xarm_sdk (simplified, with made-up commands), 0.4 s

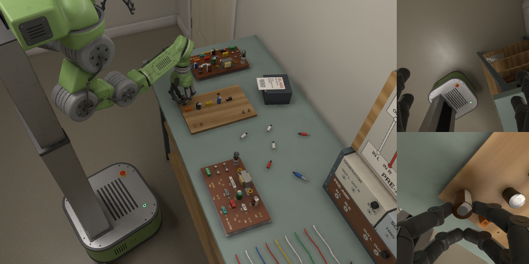R 421 -130 55, -11 -6 -99, 46 -89 0, 19, tips 18 -18 146, 18 18 146, -18 7 143, -18 -7 143. L 441 448 190, 0 0 -100, 80 -60 0, 126, tips 18 74 147, 18 -74 147, -18 -74 147, -18 74 147. Base. Camera -131 -1034 1124, 37 52 -77, 81 -58 -1
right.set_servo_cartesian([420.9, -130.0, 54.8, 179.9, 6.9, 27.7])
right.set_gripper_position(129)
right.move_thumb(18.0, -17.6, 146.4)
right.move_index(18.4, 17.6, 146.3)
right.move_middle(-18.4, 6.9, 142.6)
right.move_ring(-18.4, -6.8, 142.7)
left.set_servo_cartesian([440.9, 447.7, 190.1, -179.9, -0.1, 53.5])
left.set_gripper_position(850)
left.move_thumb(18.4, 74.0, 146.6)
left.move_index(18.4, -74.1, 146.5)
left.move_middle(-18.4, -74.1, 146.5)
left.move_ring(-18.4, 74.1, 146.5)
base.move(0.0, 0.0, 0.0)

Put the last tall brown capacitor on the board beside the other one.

right.set_servo_cartesian([437.9, -145.1, 105.0, 179.9, 7.0, 29.9])
right.set_gripper_position(29)
right.move_thumb(18.0, -7.9, 143.1)
right.move_index(18.4, 3.7, 141.5)
right.move_middle(-18.4, 4.8, 141.8)
right.move_ring(-18.4, -4.6, 141.6)
left.set_servo_cartesian([440.9, 447.5, 190.1, -179.9, -0.1, 53.5])
